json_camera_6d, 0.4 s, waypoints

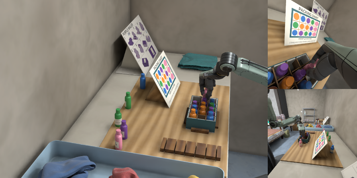R 350 26 1689, -1 87 50, -28 -48 83, 14, tips 19 32 149, 21 77 151, 8 54 77, -13 50 68. Base. Camera 908, 0 -89 -46
{"arm": {"position": [0.350, 0.026, 1.689], "rotation": [-0.960, 0.129, -0.250, -0.281, -0.481, 0.831], "gripper": 0.014, "thumb": [0.019, 0.032, 0.149], "index": [0.021, 0.077, 0.151], "middle": [0.008, 0.054, 0.077], "ring": [-0.013, 0.050, 0.068]}, "base": [0.000, 0.000, 0.000]}

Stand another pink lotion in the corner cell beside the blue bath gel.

{"arm": {"position": [0.350, 0.020, 1.686], "rotation": [-0.960, 0.128, -0.250, -0.281, -0.481, 0.830], "gripper": 0.015, "thumb": [0.019, 0.032, 0.149], "index": [0.020, 0.081, 0.150], "middle": [0.008, 0.051, 0.085], "ring": [-0.013, 0.048, 0.078]}, "base": [0.000, 0.000, -0.001]}
